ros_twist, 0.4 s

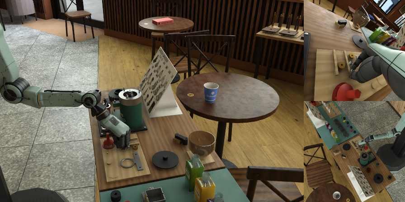R 573 -204 829, 0 0 -100, 77 -64 0, 0, tips 19 43 149, 21 71 150, 8 52 90, -13 48 80. Base. Camera 446 -1311 1680, 21 85 -49, 97 -25 -1

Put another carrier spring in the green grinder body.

twist: {linear: {x: -0.003, y: 0.012, z: 0.048}, angular: {x: 0.00, y: 0.00, z: 0.01}}
gripper: {position: 0.000}
thumb: {thumb_x: 0.001, thumb_y: 0.012, thumb_z: -0.003}
index: {index_x: 0.002, index_y: -0.012, index_z: -0.002}
middle: {middle_x: 0.000, middle_y: 0.001, middle_z: -0.015}
ring: {ring_x: 0.000, ring_y: 0.000, ring_z: -0.013}
cmd_vel: {linear: {x: 0.000, y: 0.000}, angular: {z: 0.000}}
